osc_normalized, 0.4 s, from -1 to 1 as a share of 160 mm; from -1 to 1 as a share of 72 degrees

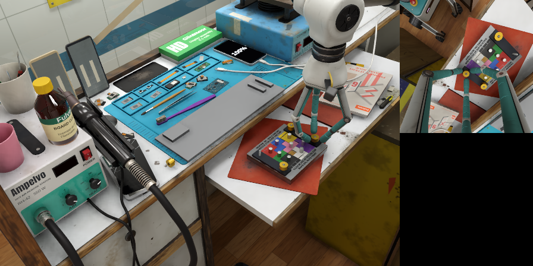R 547 -108 754, 0 0 -100, 99 14 0, 23, tips 0 -18 199, 15 9 199, -16 9 199. Base. Camera 235 498 1339, 57 -49 -65, -70 -71 -8

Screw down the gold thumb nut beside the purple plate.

[-0.001, -0.003, -0.017, 0.001, 0.003, 0.435, 0.73, 0.000, 0.000, 0.000, 0.000, 0.000, 0.000, 0.000, 0.000, 0.000, 0.000, 0.000, 0.000]
